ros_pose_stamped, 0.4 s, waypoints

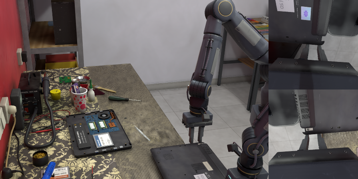R 405 -174 28, 0 4 -100, 100 0 0, 26. L 405 181 28, 1 -4 -100, -100 0 -1, 26. Base. Camera 906 850 747, -21 -89 -41, -97 23 1
right_pose: {position: {x: 0.4051, y: -0.1743, z: 0.0277}, orientation: {x: -0.706, y: -0.708, z: -0.015, w: 0.011}}
right_gripper: {position: 0.0263}
left_pose: {position: {x: 0.4045, y: 0.1811, z: 0.0281}, orientation: {x: 0.709, y: -0.705, z: 0.016, w: 0.010}}
left_gripper: {position: 0.0259}
base: {forward: 0.0000, left: 0.0000, turn_left: 0.000}

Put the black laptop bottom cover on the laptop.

right_pose: {position: {x: 0.4055, y: -0.1703, z: 0.0633}, orientation: {x: -0.703, y: -0.711, z: -0.023, w: 0.015}}
left_pose: {position: {x: 0.4049, y: 0.1759, z: 0.0637}, orientation: {x: 0.708, y: -0.705, z: 0.022, w: 0.014}}
base: {forward: -0.0001, left: 0.0001, turn_left: 0.000}
